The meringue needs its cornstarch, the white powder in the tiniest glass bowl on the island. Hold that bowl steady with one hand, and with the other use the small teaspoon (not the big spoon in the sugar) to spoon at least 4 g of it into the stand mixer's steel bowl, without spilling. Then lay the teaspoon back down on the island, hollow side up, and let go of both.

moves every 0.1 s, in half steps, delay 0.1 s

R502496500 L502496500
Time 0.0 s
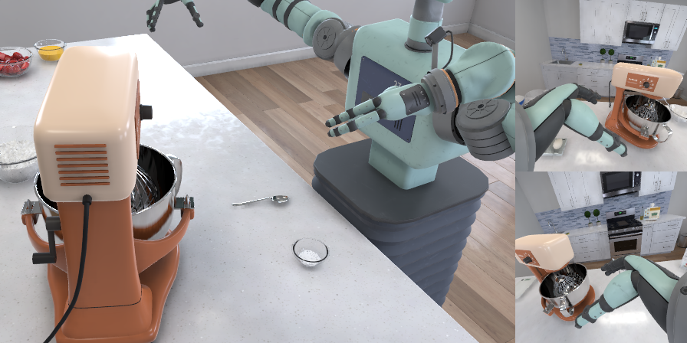C534 R467599532519559422402503479080t513490603i518589604m503590605e513605631 L545595429436563545563509577081t513510603i518411604m503411605e661582417

R504490502e504488502 L504490502e503488506
R506474503e512464505 L506476503e507466515
R506458503e516442506 L506460503e507448515
R504452502e514436503 L506452503e505442513
R502456502e508444501 L504456500e501444510
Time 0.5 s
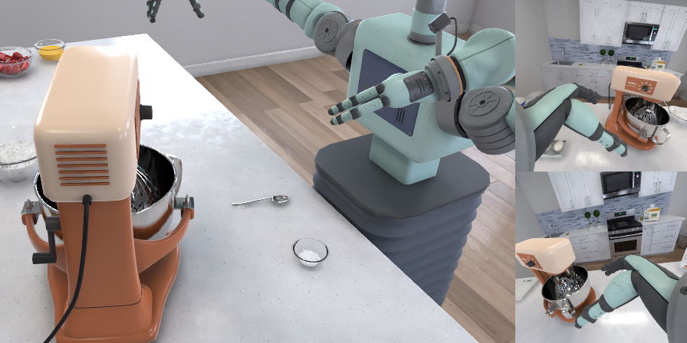C534 R467593532519559422402503479080t513490603i518589604m503590605e515598631 L546588429436563545563509577081t513510603i518411604m503411605e662575419

R500468500e506456503 L500466498e501448508
R498482498e504470502 L498482498e501458510
Le501478510
R500500500
L500498500
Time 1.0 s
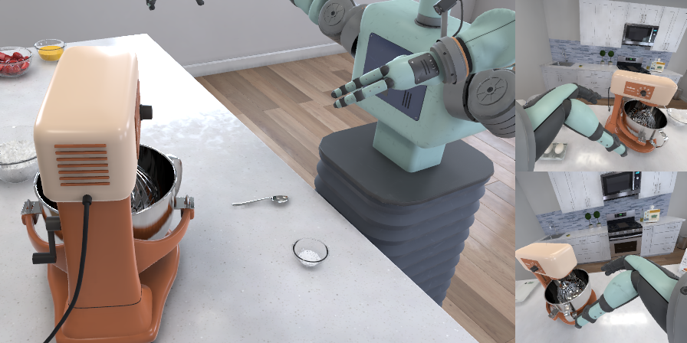C534 R467588532519559422402504479080t513490603i518589604m503590605e516587632 L546583429436563545563509577081t513510603i518411604m503411605e662563422

hold
hold
Rm500498500
Ri498500500m500483498
Ri496500500m500460486
Ri495500500m501452466
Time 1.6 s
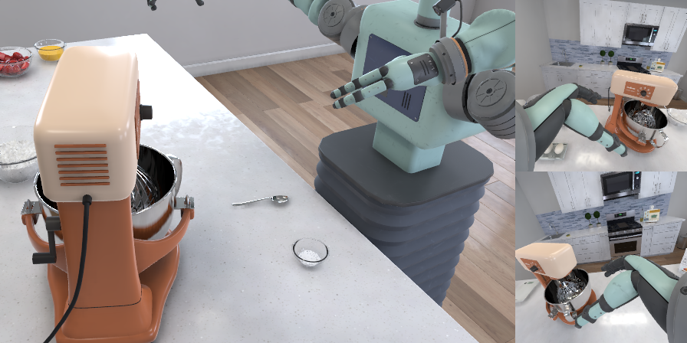C534 R467588532519559422402503479080t513490603i517589604m503580605e516588632 L545583429436563545563509577081t513510603i518411604m503411605e662564422

Rm502464461
Rm502484470
hold
hold
R502508500t500501500i500499500 L498524496502504500500
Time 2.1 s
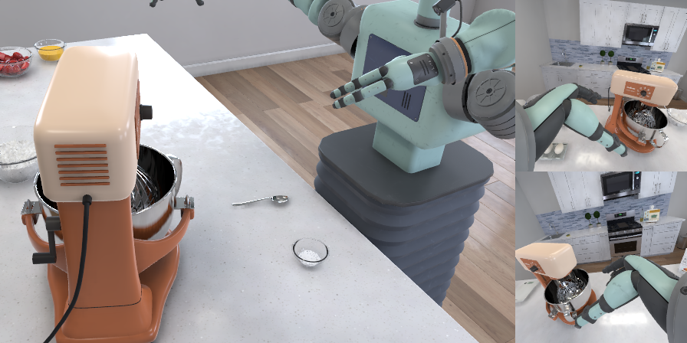C534 R467588532519559422402504479060t513490603i513587604m505537564e516588632 L545583429436563545563509577081t513510603i518411604m503411605e662564422

R502520500500498500500t500506501i500494500m500500499 L495556491504508500500
R500528498500496500500t500509499i500488493 L491578487504510502500
R498534498502494502500t500512495i500489491 L489590485504510502500
R498536498t500514488i500489486 L490594483506512501500
R500536498502496500500t500512488i501491491 L491596485506512501500
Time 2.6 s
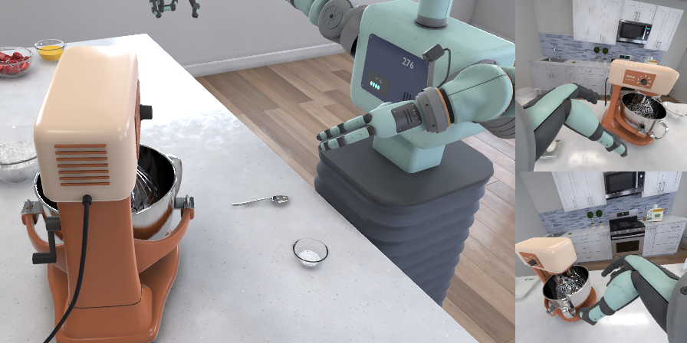C534 R466597532521560423403503476038t513503600i513572596m505537562e516591633 L542605426440560553570506571081t513510603i518411604m503411605e658572414

R500534498500494500500t500511491i501490495 L493596487504512500500
R500534500t501510496i501490499 L495596491504512500500
R500536500502496502500t501509498i501490500 L498596496504510500500
R500536500502496502500t501510499i500495500 L502594502506510501500
R500536502502496500500t500505500i500499500 L505594509506512501500
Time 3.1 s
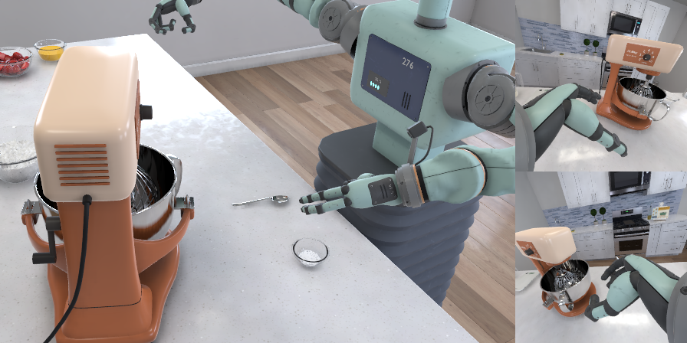C534 R465606531524561424404502472018t514517591i514559592m505537562e515595633 L541629424445557562577504564081t513510603i518411604m503411605e654586406

R502536502502494500500t500501499i501496498m500500499 L511592515504512500500
R500536500t499495500i500498500m499500500 L516592524504510500500
R500536500500496500500t500501500 L521590530504510500500
R500536500500496500500m500500501 L525586537504510500500
R500534500502496502500t501504500 L528582541504510500500
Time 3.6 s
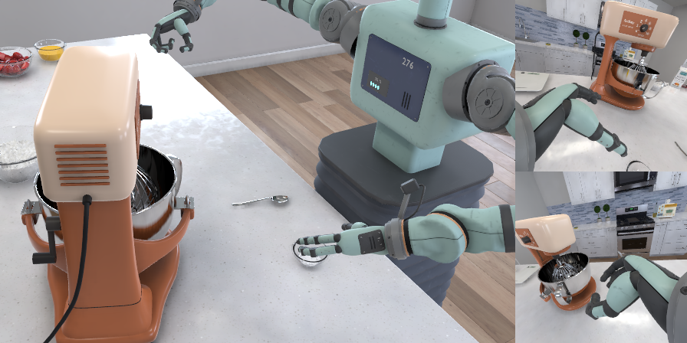C534 R465617531527561426405503468014t514519591i514556592m505536562e515601633 L545655430452553570583502556081t513510603i518411604m503411605e652604402

R500534500502496502500t501503499i501496499m501500500 L530582543504508500500
R500534500500496500500t501508497i502491496m500500498 L530578543504508500500
R500530500500496500500t500501499i500498499m500500499 L527566537502508500500
R500522500t500499501i499503501m500500501 L521552528502508498500
R500510500m500500501 L512528517
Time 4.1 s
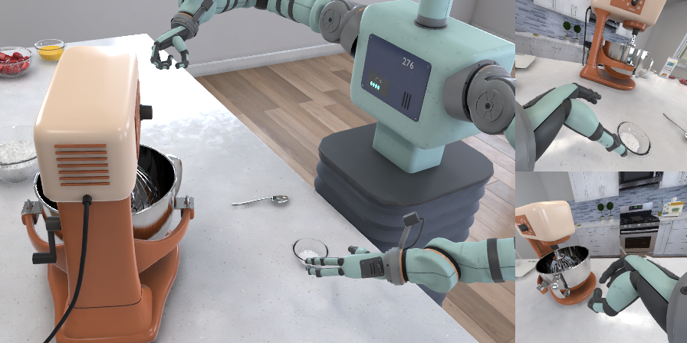C534 R464627531529562427407502464006t515525589i515551590m505536561e514607633 L552676441457550575587501549081t513510603i518411604m503411605e653619404

R502502500500498500500
hold
L502496500
hold
hold
R502494502 L502496500
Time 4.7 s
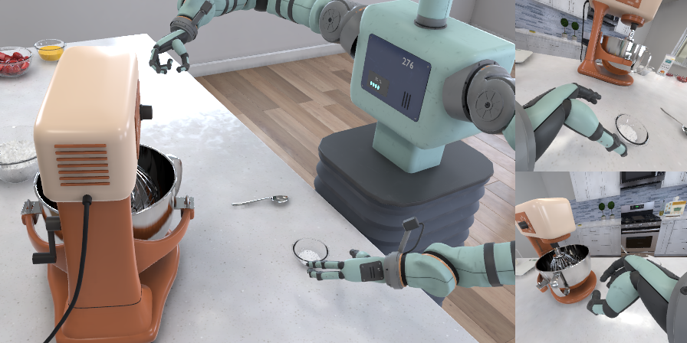C534 R464628530530562427407502464011t514523591i514556592m505536562e514608632 L553679442459550576588500548081t513510603i518411604m503411605e652621404

R504492502 L502494500
hold
hold
hold
R502496500
R504494496496502496500
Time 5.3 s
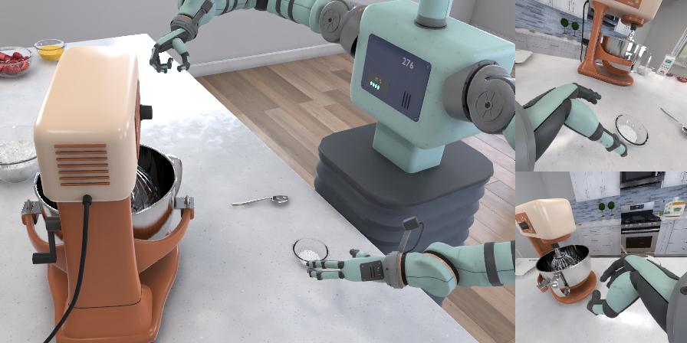C534 R465627531530562427407502464011t514523591i514556592m505536562e514608633 L553679442459550576588500548081t513510603i518411604m503411605e652620403

R509492491487502487500e498506498
R514488483478504476500e498512498
R516482475471506465500e495518493
R517476469464506456500e491520489
R515472467457508446500e493524491
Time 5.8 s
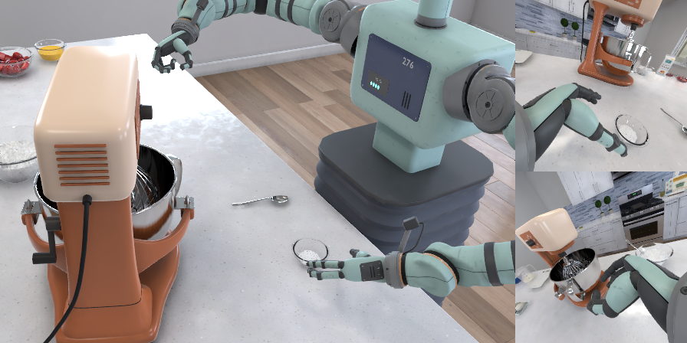C534 R467624525538540417408516465011t514523591i514556592m505536562e513610632 L553679442459550576588500548081t513510603i518411604m503411605e652620403

R511468467452512433500e493532489
R503464468447514423500e491532487
R493464473444516412500e491534485
R480470476443516402500e492540483
R470480481442516392500e490544477
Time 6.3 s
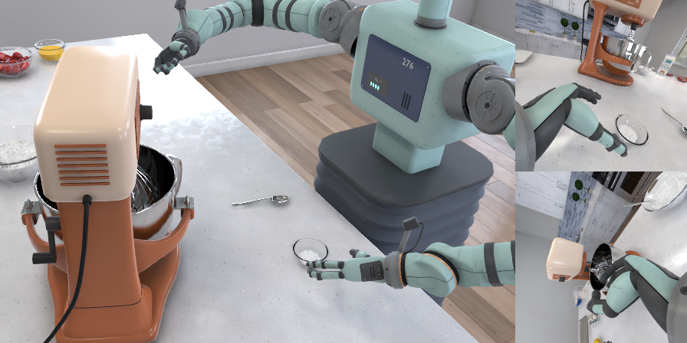C534 R467613517530470410431558458011t514523591i514556592m505536562e511618628 L553679442459550576588500548081t513510603i518411604m503411605e652620403

R460498482443518382500e491546473
R453522483446518374500e491546471
R456548480450516367500
R464576474455514361500
R479600468461514358500
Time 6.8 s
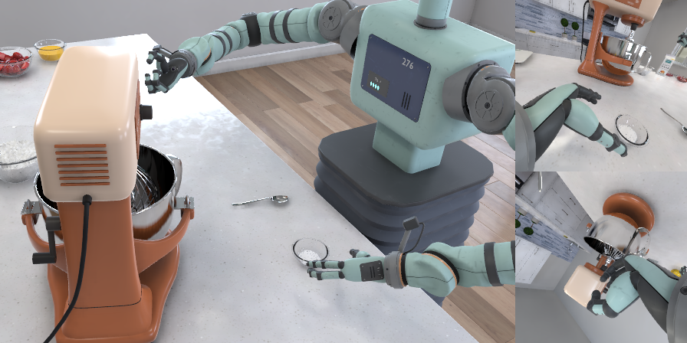C534 R453619512451438438506568427011t515523591i514556592m505536562e508630621 L553679442459550576588500548081t513510603i518411604m503411605e652620403

R493620465470518354500e492540459
R501638472480528351500e492538455
R518648482492534351500e492532455
R548644484502536354500e490528455
R584630486511532360500e490526453
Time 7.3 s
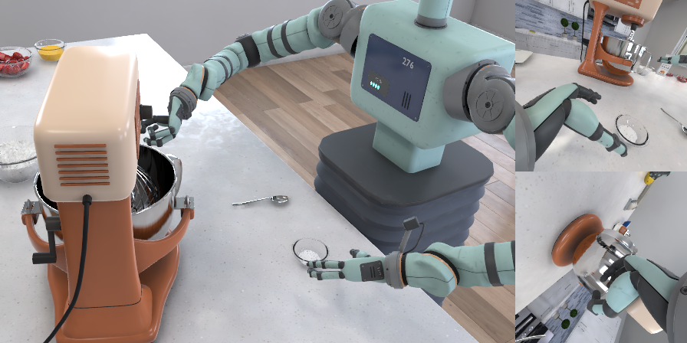C534 R452659505414537466539507408011t515523591i514556592m505536562e506642610 L553679442459550576588500548081t513510603i518411604m503411605e652620404

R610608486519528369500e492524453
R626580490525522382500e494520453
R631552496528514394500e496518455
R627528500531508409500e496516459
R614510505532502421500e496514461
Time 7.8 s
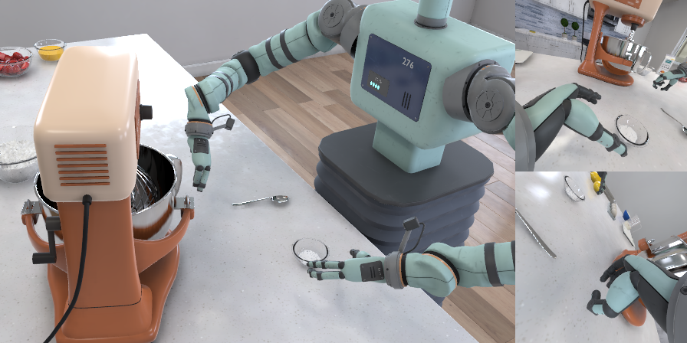C534 R489686503501600498515497401011t515523591i514556592m505536562e505650595 L553679442459550576588500548081t513510603i518411604m503411605e652620404

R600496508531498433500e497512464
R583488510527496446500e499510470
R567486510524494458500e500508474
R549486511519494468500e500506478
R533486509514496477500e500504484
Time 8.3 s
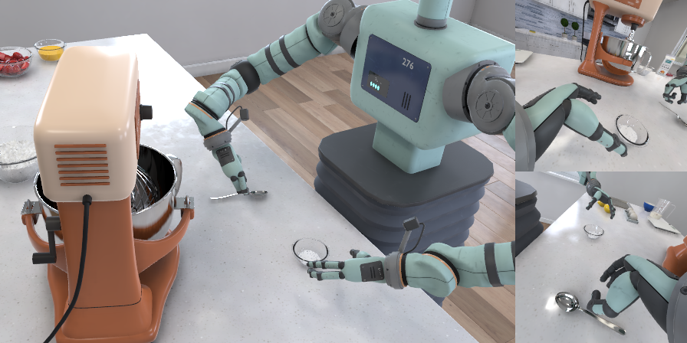C534 R511684505544587520520512403011t515523591i514556592m505536562e505652589 L553679442459550576588500548081t513510603i518411604m503411605e652620404

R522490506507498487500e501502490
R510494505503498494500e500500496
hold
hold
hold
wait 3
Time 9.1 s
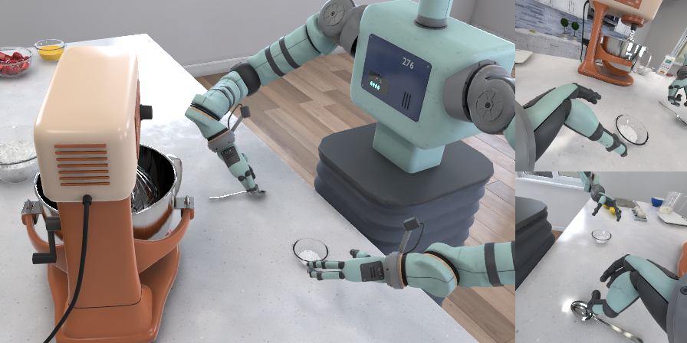C534 R515682506551582526523516404011t515523591i514556592m505536562e505653587 L553679442459550576588500548081t513510603i518411604m503411605e652620404

hold
R487508509 L494508520
R475516514 L486518537
R468520515500498498500 L482524544
R468520515 L480524544
R468520515 L482522540
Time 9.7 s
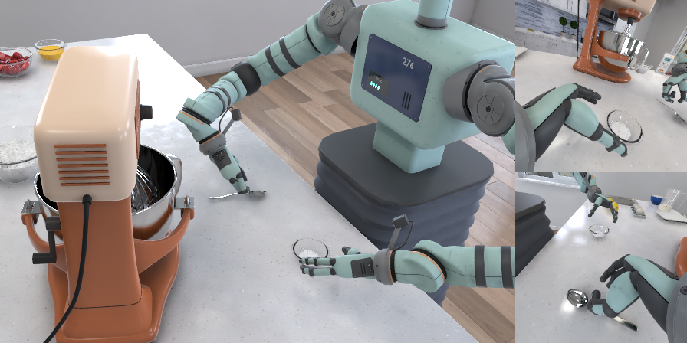C534 R509686509552581526524515404011t515523591i514556592m505536562e505653587 L550683449459550576588500548081t513510603i518411604m503411605e653632408

R471522513 L485518535
R471520513500498502500 L487514529
R473518513 L490510523
R483510508 L492508521
L492506519
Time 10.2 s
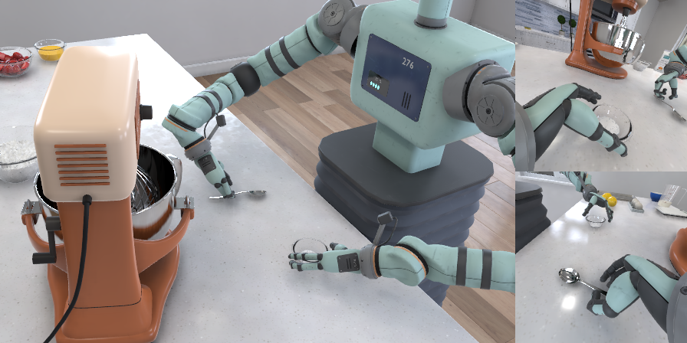C534 R501692512551582527525516404011t515523591i514556592m505536562e505653586 L545688458459550576588500548081t513510603i518411604m503411605e653649417

L495502512
hold
L502498502
hold
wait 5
R504506502 Lt500495501i500505501m500506500
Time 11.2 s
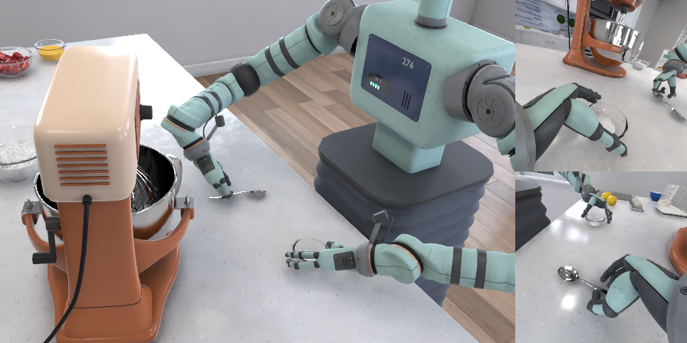C534 R501692512551582527525516404011t515523591i514556592m505536562e505653586 L544689459459550576588500548081t513510603i518411604m503411605e652651419

R504516502500498500500 Lt500489501i500511501m500511500
R504516502 Li500512501m500512500
R502510502 L502498502t500487500i500512500m500512500
R502506502 Lt500499500i500499500m500499500
R502506502 Lt500495501i500501501m500498500
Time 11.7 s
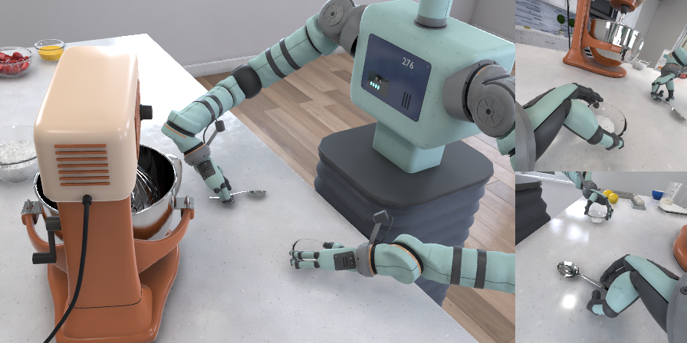C534 R501696512551582527526516405011t515523591i514556592m505536562e506654585 L545689459459550576588500548067t513501604i518421605m503423605e652651419

hold
Lt500493501i499507501m500503500
Li499507500
hold
Ri500501501 Li499505500
hold
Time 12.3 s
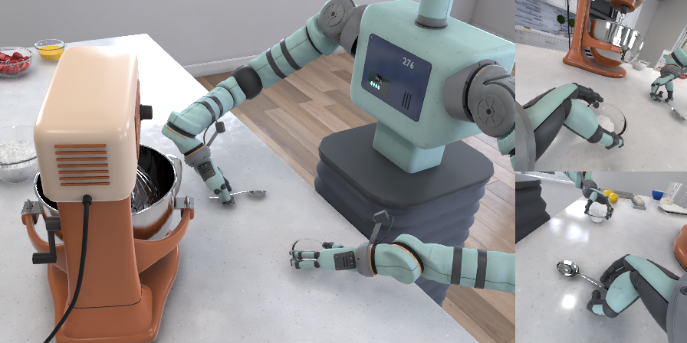C534 R501696512551582527526515405010t515523591i515555591m505536562e506654585 L545689459459550576588500548067t513501605i518421605m503422605e652651419

hold
R502500504486506497500t500505500i500496501 L502500502t500492501i499506501
R501502506474510494500 Li499507501
R501502506480508494500i500495500 L502500502t500491501
Rt500503500i500495500 L500500502t500490501i499508501m500503500
Ri501495500 Lt500488501i499510501
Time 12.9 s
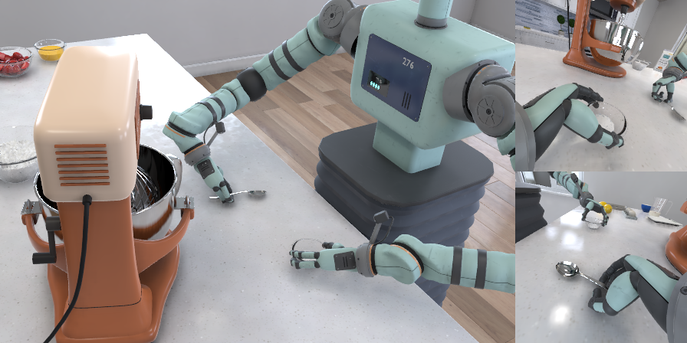C534 R501697512555583514521503402005t515527591i515552592m505536562e510657589 L545689459459550576588500548067t513500605i519420605m503422605e652651419

Ri501495500 Lm500504500
Rt500502500i501495500 Lt499488500
Rt500503500i500495500
Rt500500499i500499499 Li498509500m501504500
Rt500502498i500498498m500500499
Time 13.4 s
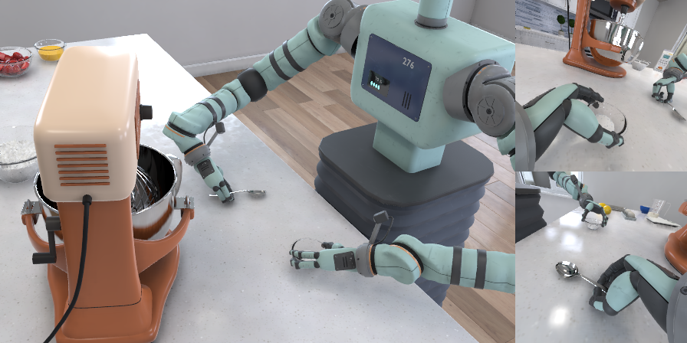C534 R501697512555582514521502402000t515529591i516546592m505536562e510658589 L545689459459550576588500548065t514499605i519421606m503422605e652652419

Rt500505496i501495496m500500497 Lt499494501i497505500m501503500
Rt500506497 Lt498496500i497503500m501502499
Rt501504498i501497498m500500497 Lt498498500i497502500m501501500
Rt501505499i501496499m500500497 Lt499498500i498502500
R502496500t501506498i501496498 Lt499500500i498501500
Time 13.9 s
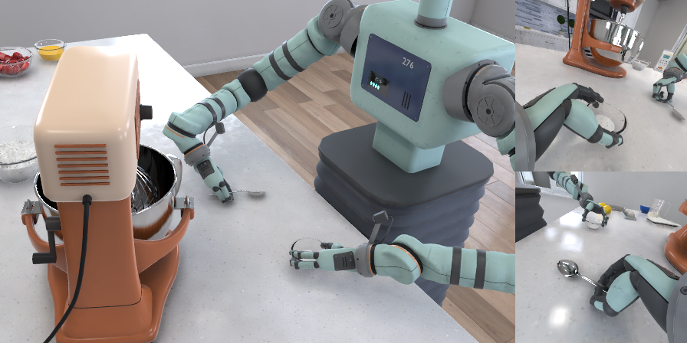C534 R501697512555582514521502402000t515530589i516544590m505537559e510658589 L544689459459550576588500548064t513498605i519422605m503421605e652652419

R502490500t501507497i501494497m500500497 Lm500501500
R502484500e500502500 Li499501500
R502482502t501507497i501494497m500500498
R502478502t500506498i500496499m500500498 Lt500499500i500502500m500501500
R500468500t501507497i500495498
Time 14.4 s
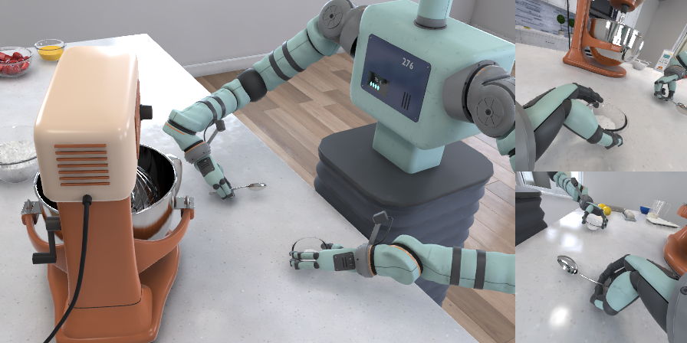C534 R501695512555582514521502402000t515532589i518542590m505537555e510658589 L544690459459550576588500548065t513499604i518421605m503421605e652652419

R500460500m500501498
R500456502t502508496i500493496
R502458502
R502474500
Li499500500
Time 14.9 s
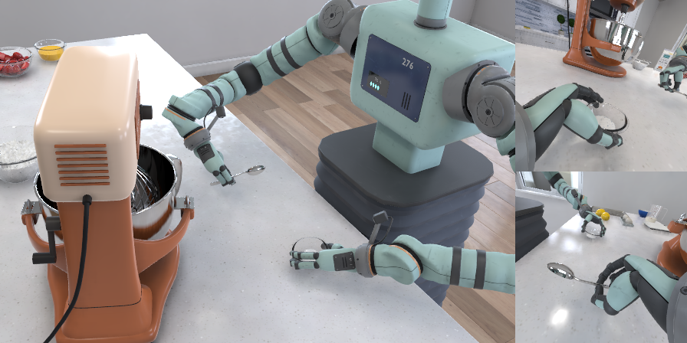C534 R501685512555583514521502402000t514532590i516542591m505538553e507653591 L544690459459550576588500548064t513499604i518422605m503422605e652652419

hold
hold
Lt500499500i500501500
Lt500501500
Li500499500m500499500
Lt500502500i500498500m500498500
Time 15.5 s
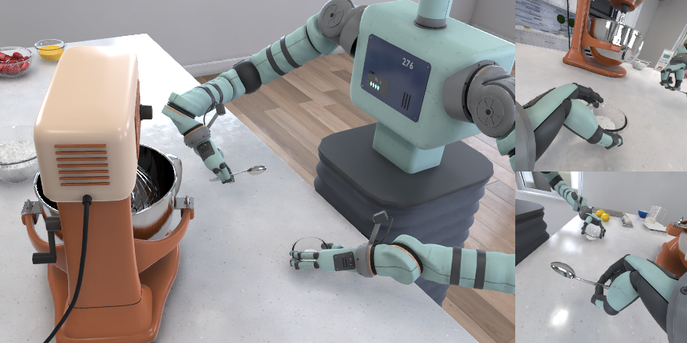C534 R501684512555582514521502402000t514532590i516542591m505538553e506653591 L544690459459550576588500548065t512500604i518422605m503422605e652652419

Lt500503500i500497500m500497500
Lt500503500i500497500m500496500
Lt500508500i500492500m500491500
Lt500508499
Li500495499
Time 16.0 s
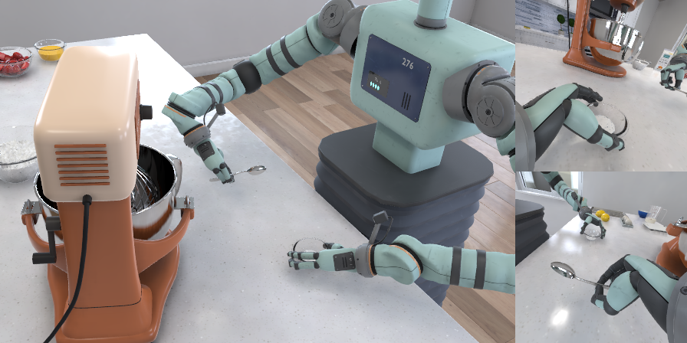C534 R501684512555582514521502402000t514532590i516542591m505538553e506653591 L544690459459550576588500548078t512506604i518414605m503415606e652652419

hold
hold
hold
hold
hold
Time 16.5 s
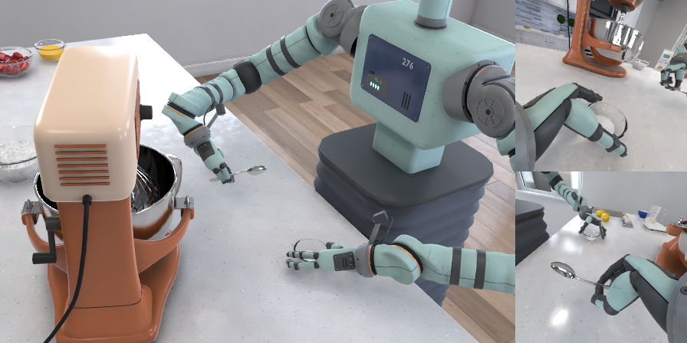C534 R501684512555582514521502402000t514532590i516542591m505538553e506653591 L544690459459550576588500548081t512510603i518415606m503411605e652652419

L502496502500498498500
L504496502502496496500
L504496502505496494500
L504494502505494492500
hold
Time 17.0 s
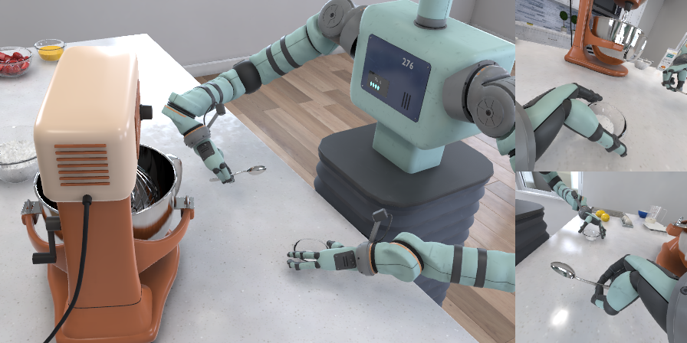C534 R501684512555582514521502402000t514532590i516542591m505538553e506653591 L545689460459550576587496550081t512510603i518415606m503411605e653653420

L502496502500498498500
hold
hold
R513490489501510510500 L500498502t501498501i499500500m500502500
R522480476502522522500 Lt501492501i500506500m500508500
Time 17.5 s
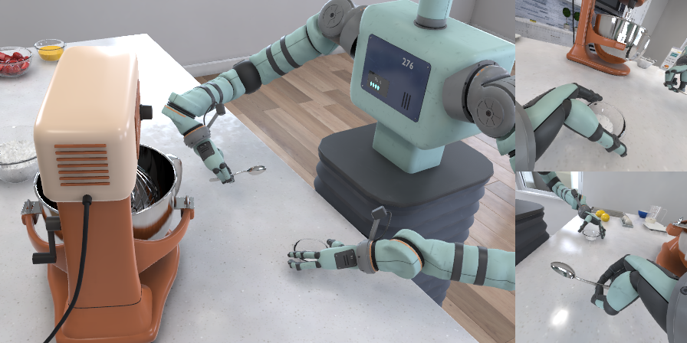C534 R501684512554583513520503402000t514532590i516542591m505538553e506653591 L545689460458550576586494551081t512510603i518415606m503411605e654654422

R527476472502526526500 Lt500489501i500509500m500512500
R527478472502524524500t503509496 Lt500488501i500508499m500512500
R527478470502524524500t504510495i502492495e508508497 Lt500493501i500501500m500505500
R527478470502526524500t504511494i502491494e507510491 L500498500t500505500i500495500m500505500
R527478470502526522500t503510495i502492495 Lt499502500i500503501m500501500
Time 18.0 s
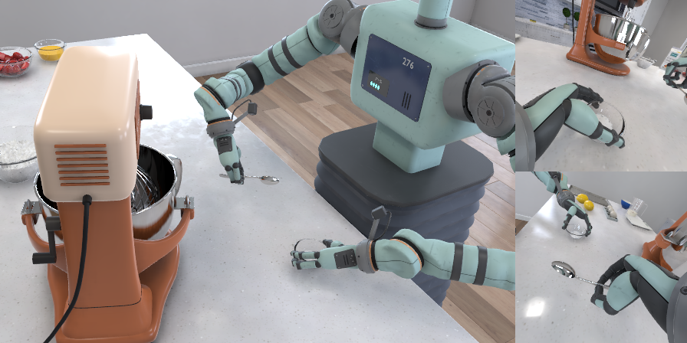C534 R508679503535594505495507400000t515533590i516542591m505538553e508654593 L545689460458550576586494551067t513502605i518421606m503422605e654655422

R527478470502524522500t503511494i502491494 Lt499500501i500504500
R527478470502524524500
R527478472502526524500
R525478472502526524500
R525478470504524524500 Li500502500m500501500
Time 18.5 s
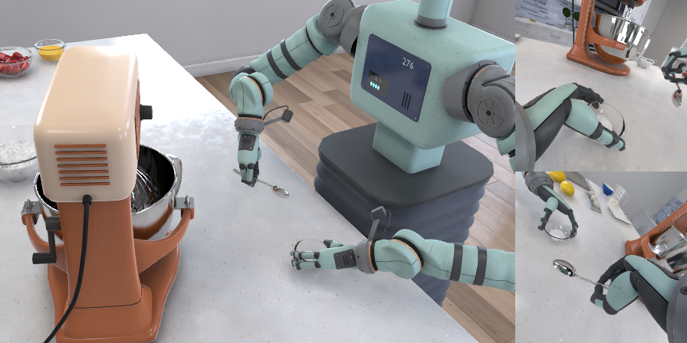C534 R514674495514599501470505405000t515533590i516542591m505538553e508656587 L545689460458550576586494551068t513504605i518423606m503423605e654655422

R527480470504524524500e500506434 Lt500498500
R527480470502526524500
R527478470502526524500
R527478470502526524500 Lt500497501m500501500
R527480468502526524500 Li500502500
